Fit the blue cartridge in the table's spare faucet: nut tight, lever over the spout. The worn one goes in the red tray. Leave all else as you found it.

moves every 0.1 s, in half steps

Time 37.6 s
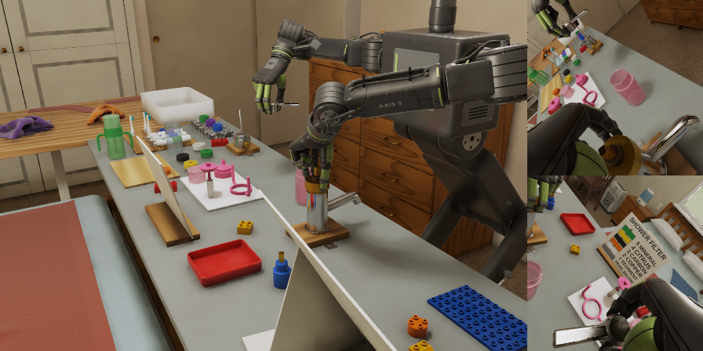C522 R504581582500600500433500426030t514524624i523569625m506569625r490543556l478542550e532550674 L525601494500600499539500408045t515484624i524424625m505424625r490460557l479460552e599537445

L504502499500416500500m500518495r500498499l500499499e542442498
L504502499498432501500
L504502499498450501500
L504504499498458501500
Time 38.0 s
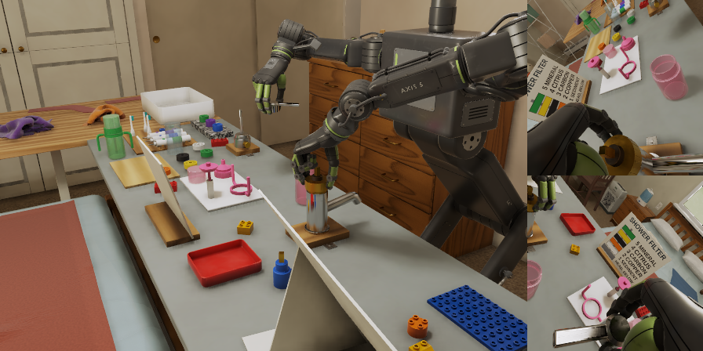C522 R503581582500600500433500426030t514524624i523569625m506569625r490543556l478542550e531550674 L525601494499600501580501440045t515484624i524424625m506423625r490458556l478459551e605526446

L504504499497460500500
L503504498497462500500e481420550
L505504496499462498500e481428550
L506504498498460497500e488466527
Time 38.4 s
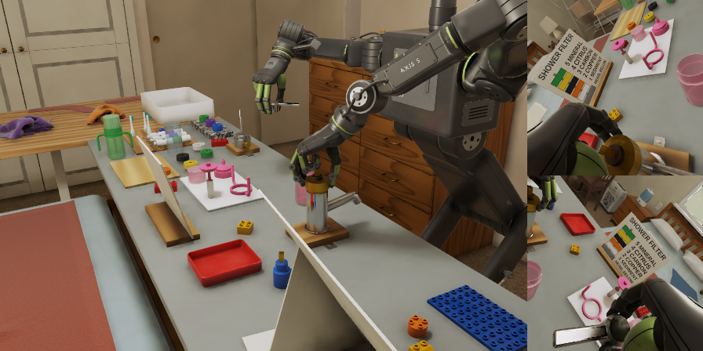C522 R503581582500600500433500426030t514524624i523569625m506569625r490543556l478542550e531550674 L525601494499600501594501465045t515484624i524423625m506423625r490458556l478459551e602511455

L504504499499456498500e498508497
L504504499498454501500e501532479
L504504499498456501500e497538477
L503502498499456498500e491538482
